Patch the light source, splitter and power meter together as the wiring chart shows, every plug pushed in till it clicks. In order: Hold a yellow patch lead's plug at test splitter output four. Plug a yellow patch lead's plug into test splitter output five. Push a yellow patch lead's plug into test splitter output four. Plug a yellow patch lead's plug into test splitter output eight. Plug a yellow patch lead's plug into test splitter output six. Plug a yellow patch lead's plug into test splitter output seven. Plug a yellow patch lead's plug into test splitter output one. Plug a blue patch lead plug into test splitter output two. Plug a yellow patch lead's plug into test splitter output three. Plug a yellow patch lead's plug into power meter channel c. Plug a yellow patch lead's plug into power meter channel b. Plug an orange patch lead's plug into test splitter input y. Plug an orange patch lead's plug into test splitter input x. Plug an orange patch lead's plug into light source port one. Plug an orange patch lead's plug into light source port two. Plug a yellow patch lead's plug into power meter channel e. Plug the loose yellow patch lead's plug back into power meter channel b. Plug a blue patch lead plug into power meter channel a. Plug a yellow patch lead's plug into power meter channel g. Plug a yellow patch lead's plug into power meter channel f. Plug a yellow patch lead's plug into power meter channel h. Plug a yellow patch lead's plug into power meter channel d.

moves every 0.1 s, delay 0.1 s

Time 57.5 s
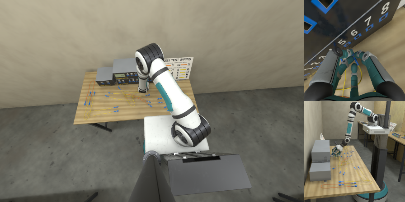C565 R476724403499575567505567426033t500482646i510499647m517522641r484522641l491499646e493579338

R499501513505500501500
R500501510
R500499506
R501499504
R501499503502500500500
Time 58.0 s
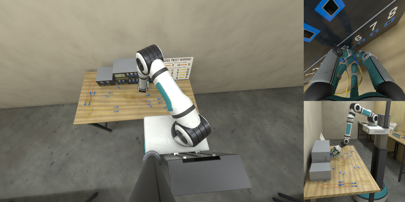C565 R476724408499572570504570428033t500482646i510499647m517522641r484522641l491499646e493582339

R501499502507499500500
R500500502512499501500
R500500501515500501500
R501500501516500501500
R501499502517500501500
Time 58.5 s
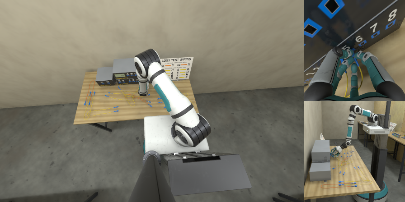C565 R476725409498558581504581442033t500483646i510501647m517522641r484522641l492501646e490587340

R500499502517500501500
R500499502517499501500
R500499502515499501500
R500499502510500501500
hold
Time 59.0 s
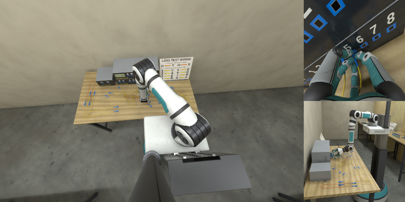C565 R476725410497535594504594465033t500483646i510502646m517522641r484522641l492502646e486601341

hold
hold
Rt500509500m496495501r504495501
hold
Rm496495501r504495501
Rt500504500m496495501r504495501
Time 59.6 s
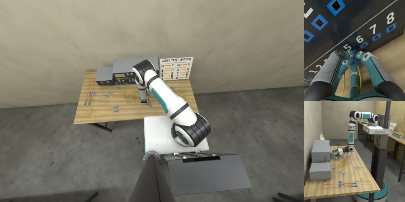C565 R476725410497533594504594467023t500489647i510502646m514519642r486519642l492502646e485603341

Rt500505499m496495500r504495500
Rt500507498m496495500r504495500
hold
R501498503
Rt500502498m497495500r503494500
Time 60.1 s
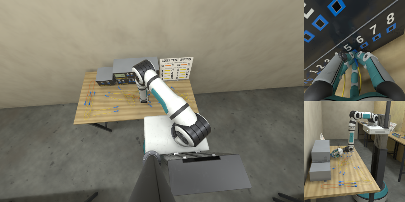C565 R475725410497533594504594467014t500491648i510502646m510515644r490515644l492502646e485603341

Rt500502496m497494500
Rt500503495r503494500
Rt500505495m497494500r503494500
Rt500507496
R500497505t500509498r502494500
